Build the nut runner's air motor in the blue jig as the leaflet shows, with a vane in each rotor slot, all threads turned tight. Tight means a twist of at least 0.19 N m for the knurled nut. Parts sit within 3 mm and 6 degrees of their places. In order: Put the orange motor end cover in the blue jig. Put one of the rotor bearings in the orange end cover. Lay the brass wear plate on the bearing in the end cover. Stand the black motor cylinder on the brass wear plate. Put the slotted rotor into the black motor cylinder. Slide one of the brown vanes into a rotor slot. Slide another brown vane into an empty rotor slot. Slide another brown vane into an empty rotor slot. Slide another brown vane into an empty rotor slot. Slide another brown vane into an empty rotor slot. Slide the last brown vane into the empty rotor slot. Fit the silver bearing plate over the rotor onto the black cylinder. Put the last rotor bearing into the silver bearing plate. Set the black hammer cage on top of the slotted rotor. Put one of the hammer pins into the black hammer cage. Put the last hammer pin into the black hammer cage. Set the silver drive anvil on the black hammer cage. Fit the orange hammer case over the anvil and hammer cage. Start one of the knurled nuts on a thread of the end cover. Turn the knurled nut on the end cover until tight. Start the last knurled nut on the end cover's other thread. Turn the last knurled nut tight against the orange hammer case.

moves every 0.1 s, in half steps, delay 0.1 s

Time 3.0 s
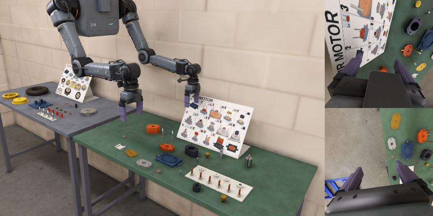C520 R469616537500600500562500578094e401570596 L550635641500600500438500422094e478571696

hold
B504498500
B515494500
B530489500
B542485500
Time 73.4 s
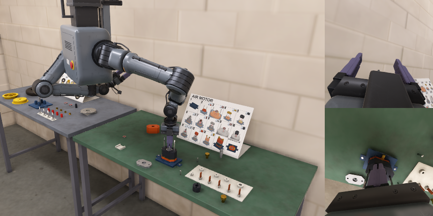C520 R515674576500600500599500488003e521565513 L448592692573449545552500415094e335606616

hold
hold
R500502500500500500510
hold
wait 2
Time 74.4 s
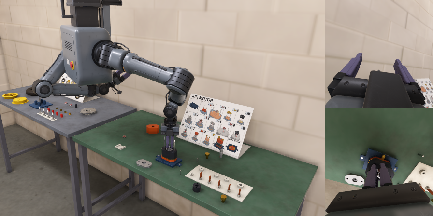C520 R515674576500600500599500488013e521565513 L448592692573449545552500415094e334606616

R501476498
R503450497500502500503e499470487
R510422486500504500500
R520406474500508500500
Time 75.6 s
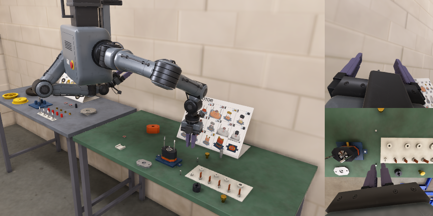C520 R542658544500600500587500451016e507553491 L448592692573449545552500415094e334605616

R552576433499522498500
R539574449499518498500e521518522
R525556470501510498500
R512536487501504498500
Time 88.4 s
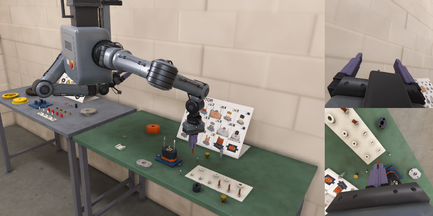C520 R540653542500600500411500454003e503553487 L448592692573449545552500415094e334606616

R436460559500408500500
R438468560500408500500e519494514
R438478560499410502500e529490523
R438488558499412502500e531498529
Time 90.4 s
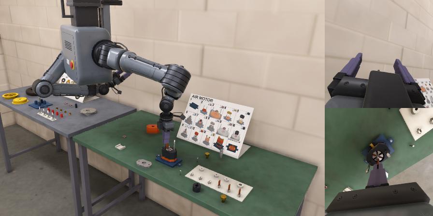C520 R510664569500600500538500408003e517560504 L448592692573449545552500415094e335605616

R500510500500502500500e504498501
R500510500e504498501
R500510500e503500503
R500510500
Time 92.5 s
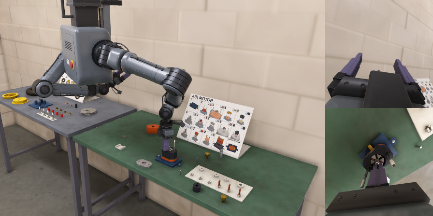C520 R510674569500600500537500407003e518564507 L448592692573449545552500415094e335605616

R504500493500454500500
R507500491500444500500
R507500490500442500500
R509500490500440500500
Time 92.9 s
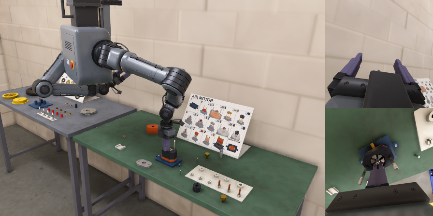C520 R510674568500600500562500422003e517563506 L448592692573449545552500415094e335605616

R508500492500440500500
R510500493501442498500e501490498
R510500494501446498500
R509500496500454500500
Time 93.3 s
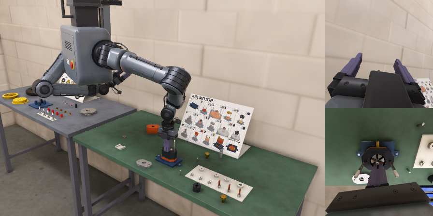C520 R512674566500600501590500457003e517562505 L448592692573449545552500415094e335606616

R509500498500462500500
R506500500500472500500
R502500499500484500500
R502500501500492500500
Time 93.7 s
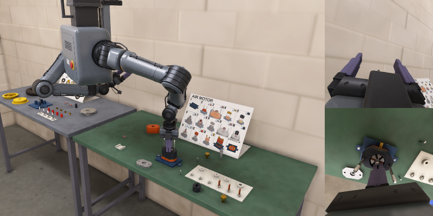C520 R514674566500600501599500486003e517561505 L448592692573449545552500415094e334606616

hold
hold
hold
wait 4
R502500501500500500510
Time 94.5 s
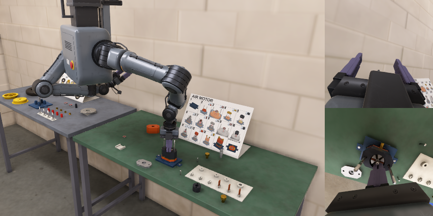C520 R514674566500600501599500489003e517561505 L448592692573449545552500415094e335606616

R502502501
hold
hold
hold
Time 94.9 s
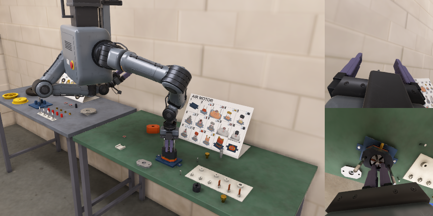C520 R514674566500600501599500489013e517561505 L448592692573449545552500415094e334606616

hold
hold
hold
R500478500
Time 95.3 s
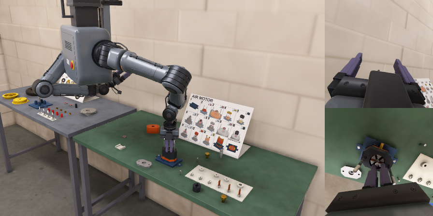C520 R514674566500600501599500489013e517561505 L448592692573449545552500415094e335606616

R501452498
R503428497
R508412494500502500503
R520412481498506499500
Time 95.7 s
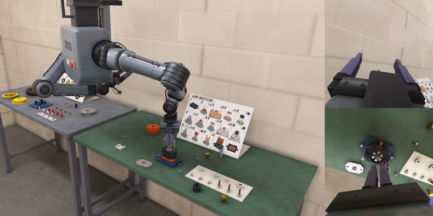C520 R515662565500600501599500489013e515557501 L448592692573449545552500415094e334606616

R537424463498512499500
R559450444499518502500
R576474430499520502500
R586500422500522500500
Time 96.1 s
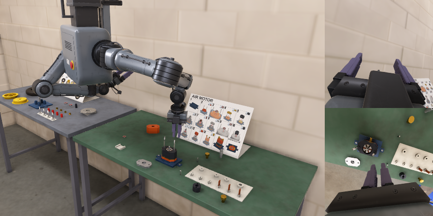C520 R525648556500600501598500479016e508552492 L448592692573449545552500415094e334606616

R586518420500524500500
R586532420500526500500
R586540422498524499500
R583548424498522499500
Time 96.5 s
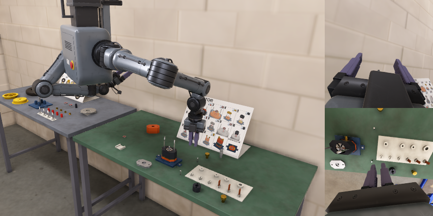C520 R545653539499600501592501461016e503551487 L448592692573449545552500415094e334606616

R580554427501522498500e527506522
R576562428501522498500
R575564432499522498500
R564564441498518499500
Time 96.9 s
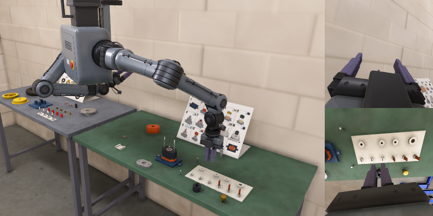C520 R563665523499600501584501446016e509553493 L448592692573449545552500415094e335605616

R552560454501514498500
R533546472501510498500
R514532485
R507516498
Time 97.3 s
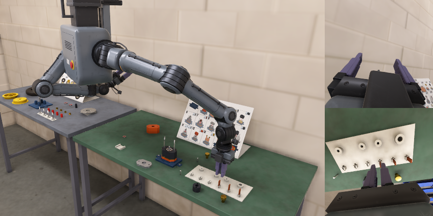C520 R573676515499600501578501438016e515560502 L448592692573449545552500415094e335605616

R502506501
hold
hold
hold
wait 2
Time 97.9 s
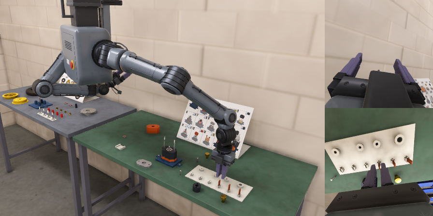C520 R574678514500600501578501438016e516561503 L448592692573449545552500415094e335605616

R498512499498500499500
R498524499
R498524501
R500516500500500500485
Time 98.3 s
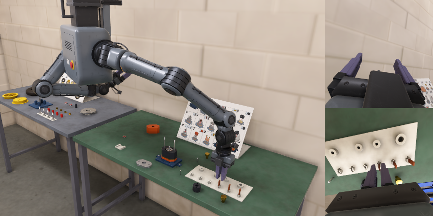C520 R573681514500600500578500438016e517563505 L448592692573449545552500415094e335605616

R500510500
R500506500
hold
hold
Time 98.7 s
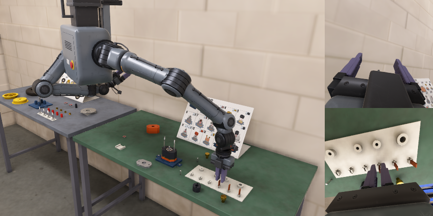C520 R573683514500600500578500438014e517564506 L448592692573449545552500415094e335605616

hold
hold
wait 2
R498480501500502500500
R495458505500508500500
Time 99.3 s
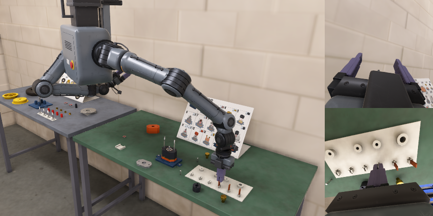C520 R573683514500600500578500438003e517564506 L448592692573449545552500415094e335605616

R483450516500530500500
R469448529502554501500
R455444542502576501500
R447442548500590500500
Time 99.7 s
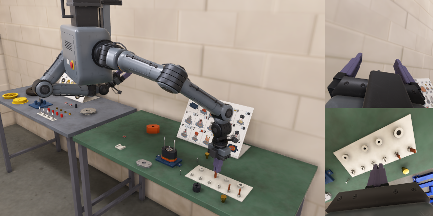C520 R568671519501600500556500417003e513558498 L448592692573449545552500415094e335605616

R444442551499594502500
R444446553501596502500
R444450553502598501500
R444452551500596500500
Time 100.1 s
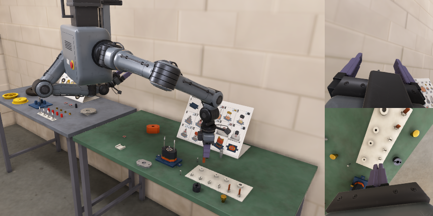C520 R555658530501600500487500401003e506554490 L448592692573449545552500415094e334605616

R444456551499596502500
R444458553501598502500
R444462553501598502500
R444466553500596500500
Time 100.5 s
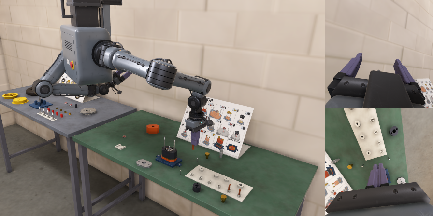C520 R543648541501600500423501436003e502552487 L448592692573449545552500415094e335605616

R444472553500596500500
R442476550501598502500e512494510 Le498500499
R444482551501598502500e519496516
R446488553502598501500e523500521
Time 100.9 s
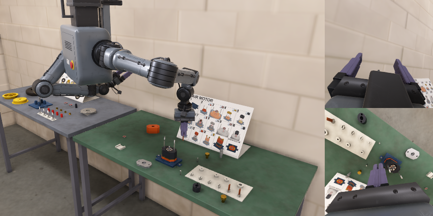C520 R530642552501600500400501504003e504551488 L448592692573449545552500415094e335605616

R444502553500598500500
R444514551500596500500
R447538550502592501500
R452560545502584501500
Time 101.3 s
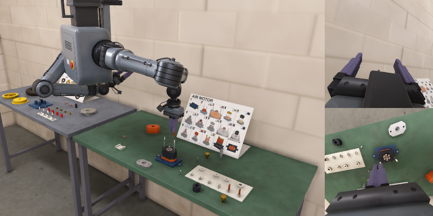C520 R517644563501600499429501570003e510552494 L448592692573449545552500415094e334605616

R464578534502562501500e529534543
R480584519502538501500e520530533
R492566508500520500500
R497540503
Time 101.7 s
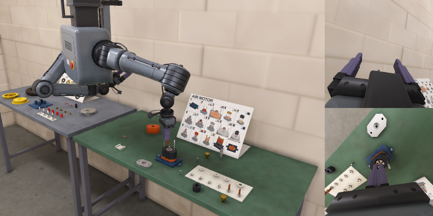C520 R510661569500600499462501593003e516559503 L448592692573449545552500415094e334606616

R500518500
hold
hold
hold
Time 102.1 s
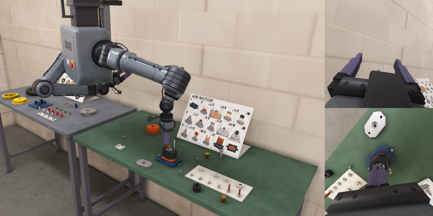C520 R510664569500600500464501593003e517562504 L448592692573449545552500415094e334606616

R500500500
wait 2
R500502500
R499506498502494501500
R499510496502492501500
R501512496
R502510501
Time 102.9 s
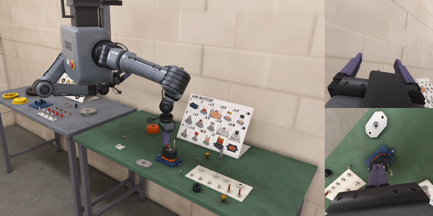C520 R510666569500600500461500592003e516562504 L448592692573449545552500415094e334606616

R499510502
R498512499
R500512500
R500510500
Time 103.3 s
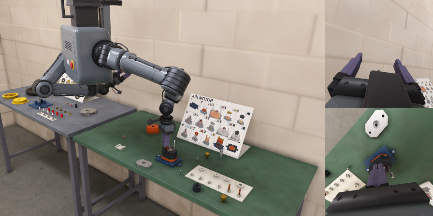C520 R510668569500600500460500592003e516563504 L448592692573449545552500415094e334606616

R500510500
R500510500
R500510500
R500510500
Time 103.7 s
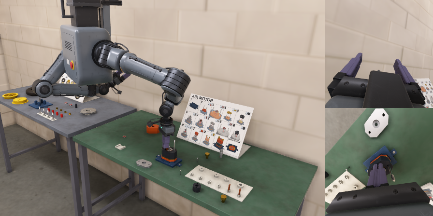C520 R510671569500600500460500592003e516564505 L448592692573449545552500415094e334606616

R500512500
R500512500
R502510501
R502508501
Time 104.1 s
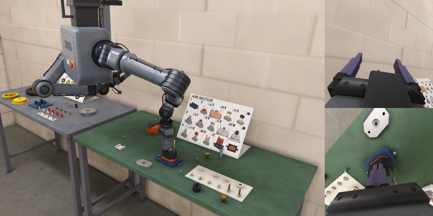C520 R510673569500600500460500592003e517565505 L448592692573449545552500415094e334606616

hold
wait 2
R498500499500500500510
R498502499
hold
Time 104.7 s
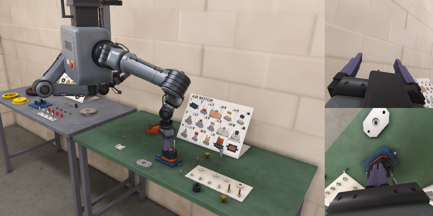C520 R510674569500600500460500592003e517566506 L448592692573449545552500415094e334606616

hold
hold
hold
hold
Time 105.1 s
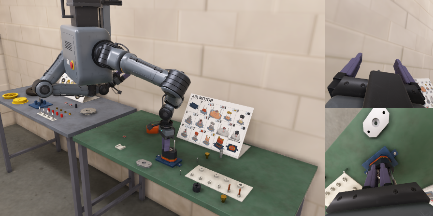C520 R510674569500600500460500592013e517566506 L448592692573449545552500415094e334606616

hold
R502480499
R503454497500500500504
R511428491500498500500
R519410483500496500500
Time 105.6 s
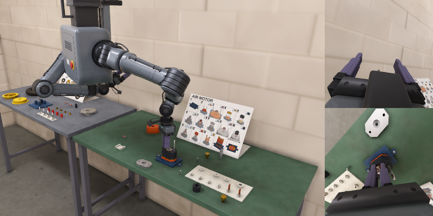C520 R510667568500600501460500592013e516564504 L448592692573449545552500415094e334606616

R539408465500492500500
R556420447500488500500
R572446435500486500500
R583470425500484500500
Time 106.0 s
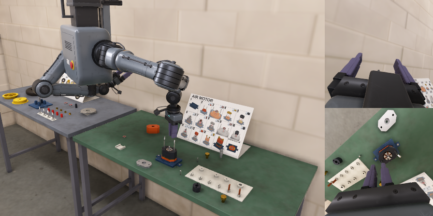C520 R520649560500600501454499589017e509555493 L448592692573449545552500415094e334606616

R586492420498484501500
R586506420498484499500
R586520420500482500500
R586530420500482500500
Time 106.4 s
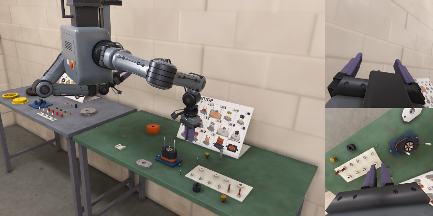C520 R540648543500600501443499582017e503552487 L448592692573449545552500415094e334606616

R585536424501484498500
R583542425499484498500e522504517
R580548427499484498500
R580550429501484498500
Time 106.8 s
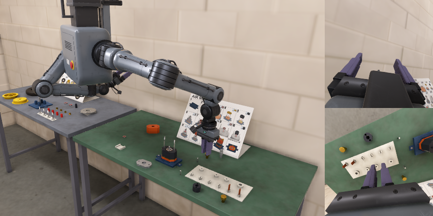C520 R559657526500600501433499574017e505553489 L448592692573449545552500415094e334606616

R576560428498484499500
R574562433499486498500
R565560445501488498500
R550556456498490499500
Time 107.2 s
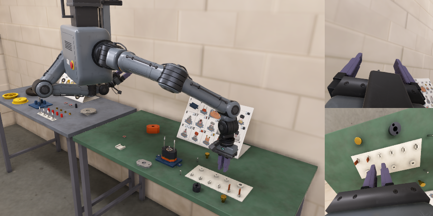C520 R576669512500600501425499566017e513558499 L448592692573449545552500415094e334606616

R532544474499492498500
R518530488
R506516493
hold
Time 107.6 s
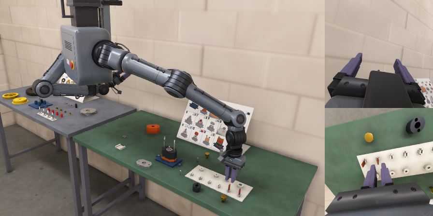C520 R583677506500600501422500563017e519567510 L448592692573449545552500415094e334606616

hold
hold
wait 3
R501512502499500502500
R503524503
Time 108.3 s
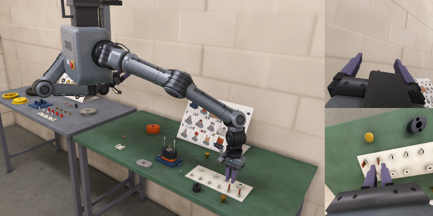C520 R583678506501600501422500563017e519567510 L448592692573449545552500415094e334606616

R503526505
R500518500498500499484
R501510498
R501506498
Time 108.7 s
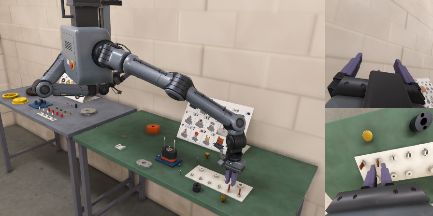C520 R583682507500600500422500563017e520571515 L448592692573449545552500415094e334606616

hold
hold
hold
R500500500
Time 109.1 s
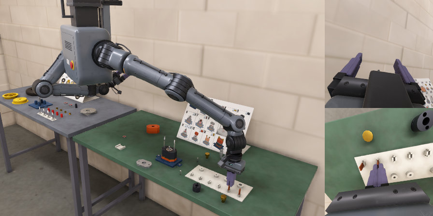C520 R583683507500600500422500563003e520572516 L448592692573449545552500415094e334606616

hold
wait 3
R499480502
R495460505
R483448518502504501500
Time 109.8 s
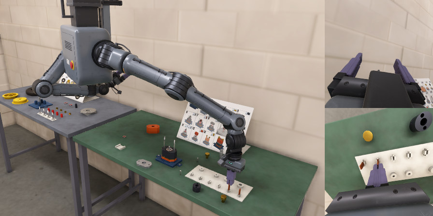C520 R583680507500600499422501563003e520571514 L448592692573449545552500415094e334606616

R467444538502508501500
R449436558499512502500e466446437
R437430570499514502500e462450442
R431430576501514502500
